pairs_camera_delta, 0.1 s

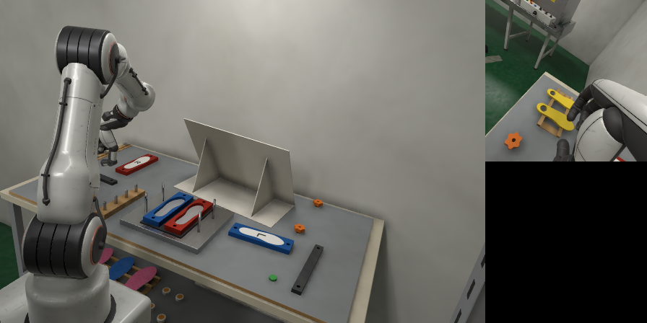R -484 8 1235, -15 93 33, -90 -26 34, 23, tips 23 35 154, 24 98 156, 9 62 105, -14 57 94, -30 56 85. Base. Camera 683, 11 -91 -39

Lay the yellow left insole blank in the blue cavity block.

position x=-34 y=-1 z=+13 rotation rx=+1.6 ry=+0.9 rz=-0.4 grip=-1 thumb thumb_x=+0 thumb_y=+0 thumb_z=+0 index index_x=+0 index_y=+0 index_z=-1 middle middle_x=+0 middle_y=+0 middle_z=+0 ring ring_x=+0 ring_y=+0 ring_z=+0 little little_x=+0 little_y=+0 little_z=+0 | base forward=+0 left=+0 turn_left=+0.0
